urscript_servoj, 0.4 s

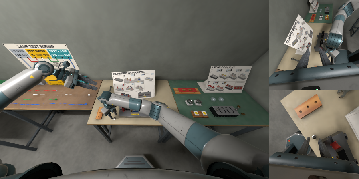R joints 49 -9 -78 77 -135 96 27, 484 186 65, 0 0 -100, 78 -63 0, 39. L joints 47 66 -43 113 -77 64 -38, 568 275 346, 22 -67 -71, -95 -31 -1, 42. Torso joints 930. Base. Head 0 48. Camera 135 4 793, 67 0 -75, 0 -100 0
servoj([0.8492, -0.1539, -1.3554, 1.3375, -2.3496, 1.6710, 0.4753]) # right
rq_move(178) # right
servoj([0.8132, 1.1594, -0.7468, 1.9641, -1.3431, 1.1240, -0.6574]) # left
rq_move(172) # left
set_torso([0.930])
set_base([0.000, 0.000, 0.0000])
set_head([-0.0026, 0.8381])

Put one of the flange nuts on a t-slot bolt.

servoj([0.8211, -0.1561, -1.3803, 1.2727, -2.3720, 1.6047, 0.4552]) # right
